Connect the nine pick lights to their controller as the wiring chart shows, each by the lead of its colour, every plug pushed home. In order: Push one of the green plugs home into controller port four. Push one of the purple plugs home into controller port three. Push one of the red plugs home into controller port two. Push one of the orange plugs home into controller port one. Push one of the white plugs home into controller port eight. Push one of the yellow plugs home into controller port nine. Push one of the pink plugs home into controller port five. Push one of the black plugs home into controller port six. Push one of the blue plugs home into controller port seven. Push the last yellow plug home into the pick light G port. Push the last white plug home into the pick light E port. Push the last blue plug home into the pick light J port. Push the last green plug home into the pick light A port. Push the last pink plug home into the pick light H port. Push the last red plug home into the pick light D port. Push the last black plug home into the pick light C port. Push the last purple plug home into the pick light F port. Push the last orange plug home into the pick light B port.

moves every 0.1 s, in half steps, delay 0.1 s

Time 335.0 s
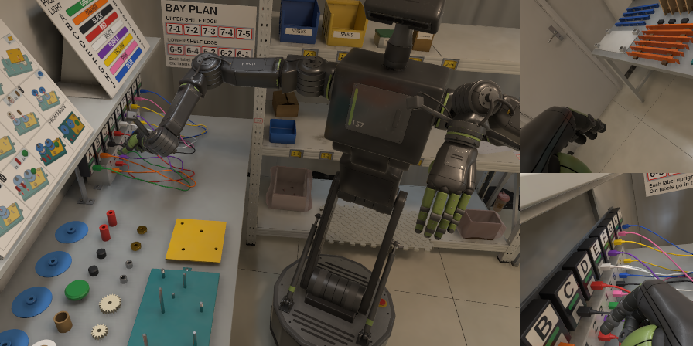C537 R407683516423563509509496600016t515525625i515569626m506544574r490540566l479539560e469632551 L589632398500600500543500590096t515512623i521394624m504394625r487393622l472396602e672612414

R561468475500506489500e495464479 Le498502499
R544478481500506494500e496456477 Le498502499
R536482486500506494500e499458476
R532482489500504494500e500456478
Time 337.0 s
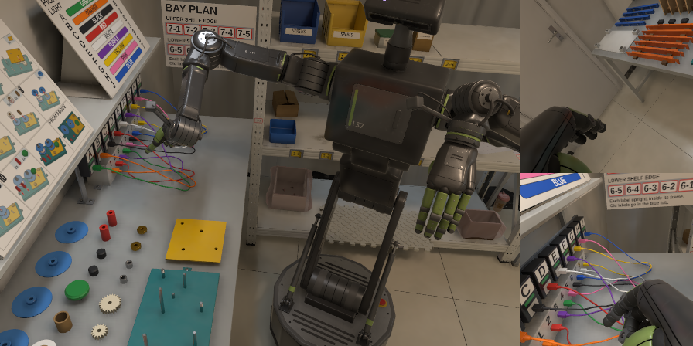C537 R431672506434573516518495598029t515517625i515577626m506544574r490540566l479539560e469612540 L589632398500600500543500590096t515512623i521394624m504394625r487393622l472396602e672612414

done
